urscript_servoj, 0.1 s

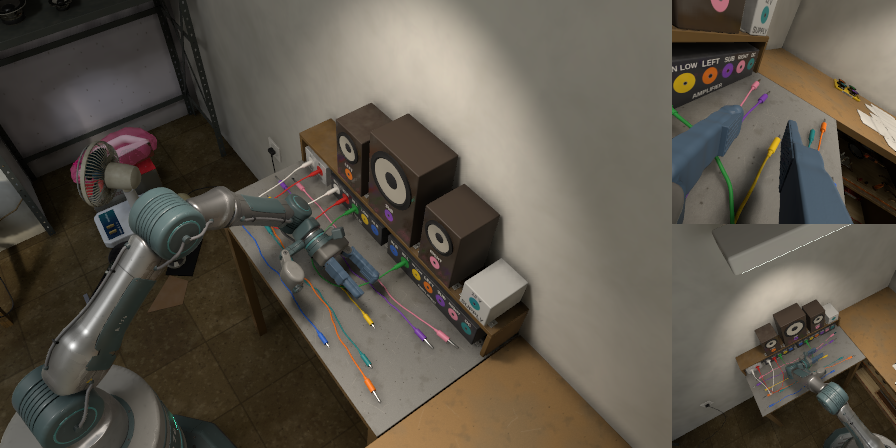R joints -31 49 86 108 -79 124, 673 111 78, 41 -84 -34, -86 -49 17, 47. Torso joints 23. Base. Camera 456 -517 1167, 16 60 -78, 95 -30 -3
servoj([-0.5352, 0.8599, 1.4990, 1.8769, -1.3774, 2.1673])
rq_move(121)
set_torso([0.023])
set_base([0.000, 0.000, 0.0000])

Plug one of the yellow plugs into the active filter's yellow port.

servoj([-0.5153, 0.9244, 1.3852, 2.0077, -1.4928, 2.1786])
set_base([0.000, 0.000, 0.0002])
